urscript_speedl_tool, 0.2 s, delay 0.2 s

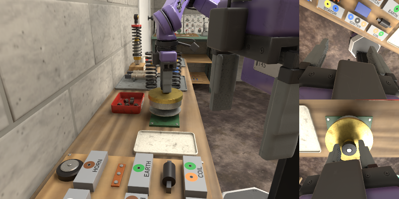R 53 236 681, 0 100 0, -9 0 100, 43. L 105 112 210, 0 100 0, -18 0 98, 94. Base. Camera 352, 0 38 92, 100 1 0

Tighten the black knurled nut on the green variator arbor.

speedl(in_tool([-0.002, 0.004, -0.001, 0.00, -0.01, -2.22]), a=5) # right
rq_move(137) # right
speedl(in_tool([0.000, 0.000, 0.000, 0.00, 0.00, 0.00]), a=5) # left
rq_move(0) # left
set_base([0.000, 0.000, 0.00])
